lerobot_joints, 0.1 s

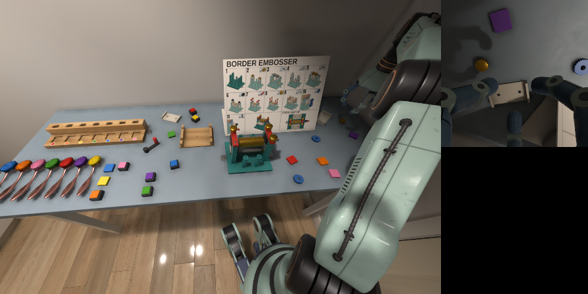R joints 58 34 53 12 86 -133, 359 -495 125, 0 0 -100, 26 97 0, 42, tips 0 -29 147, 26 15 147, -26 15 147. Torso joints 72. Base. Camera 77 185 507, 57 -20 -80, -34 -94 0
{"j1.pos": 57.8, "j2.pos": 34.3, "j3.pos": 52.5, "j4.pos": 11.5, "j5.pos": 86.0, "j6.pos": -132.7, "grip.pos": 30, "thumb_x.pos": 0.0, "thumb_y.pos": -28.8, "thumb_z.pos": 146.7, "index_x.pos": 25.5, "index_y.pos": 14.6, "index_z.pos": 146.7, "middle_x.pos": -25.5, "middle_y.pos": 14.5, "middle_z.pos": 147.0, "t1.pos": 71.6, "forward.pos": 0.0, "left.pos": 0.0, "turn_left.pos": 0.0}

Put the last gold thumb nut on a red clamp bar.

{"j1.pos": 57.7, "j2.pos": 34.3, "j3.pos": 52.5, "j4.pos": 11.5, "j5.pos": 86.1, "j6.pos": -132.6, "grip.pos": 30, "thumb_x.pos": 0.0, "thumb_y.pos": -28.2, "thumb_z.pos": 146.3, "index_x.pos": 25.8, "index_y.pos": 14.7, "index_z.pos": 146.7, "middle_x.pos": -26.0, "middle_y.pos": 14.9, "middle_z.pos": 147.1, "t1.pos": 71.6, "forward.pos": 8.7, "left.pos": -28.1, "turn_left.pos": 0.0}
